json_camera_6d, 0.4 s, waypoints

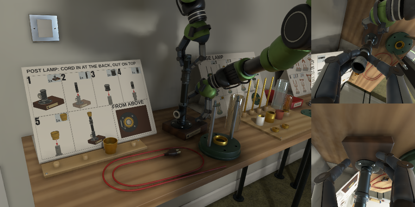R 151 41 982, -46 86 23, 66 50 -56, 60, tips 0 -39 145, 12 38 146, -12 38 147. L 116 -144 857, -21 85 49, 73 47 -49, 16, tips 0 18 143, 12 -15 145, -12 -16 146. Base. Camera 451, 5 -93 -36
{"right": {"position": [0.151, 0.041, 0.982], "rotation": [0.597, 0.103, 0.796, 0.658, 0.505, -0.559], "gripper": 0.060, "thumb": [0.000, -0.039, 0.145], "index": [0.012, 0.038, 0.146], "middle": [-0.012, 0.038, 0.147]}, "left": {"position": [0.116, -0.144, 0.857], "rotation": [0.645, -0.253, 0.721, 0.734, 0.466, -0.493], "gripper": 0.016, "thumb": [0.000, 0.018, 0.143], "index": [0.012, -0.015, 0.145], "middle": [-0.012, -0.016, 0.146]}, "base": [0.000, 0.000, 0.000]}

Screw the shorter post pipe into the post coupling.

{"right": {"position": [0.151, 0.051, 0.981], "rotation": [0.591, 0.104, 0.800, 0.658, 0.512, -0.552], "gripper": 0.070, "thumb": [0.000, -0.039, 0.146], "index": [0.012, 0.057, 0.147], "middle": [-0.012, 0.038, 0.147]}, "left": {"position": [0.114, -0.145, 0.857], "rotation": [0.983, 0.109, -0.148, -0.184, 0.539, -0.822], "gripper": 0.001, "thumb": [0.000, -0.005, 0.132], "index": [0.012, 0.004, 0.137], "middle": [-0.012, 0.004, 0.137]}, "base": [0.000, 0.000, 0.000]}
